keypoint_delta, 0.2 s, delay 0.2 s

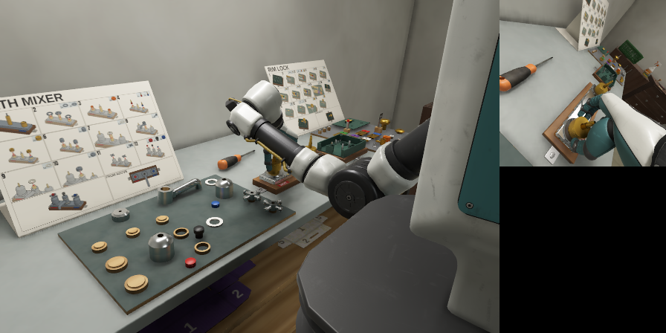R 76 366 878, 0 100 -1, 53 1 85, 40, tips 15 19 124, 24 74 125, 6 73 125, -10 41 58, -22 40 52. Base. Camera 434, 1 39 92, 100 -2 0

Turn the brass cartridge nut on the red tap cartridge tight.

R500500500553500491447500510t500501500i500501500m500501500r500500503l501498504 B500500500
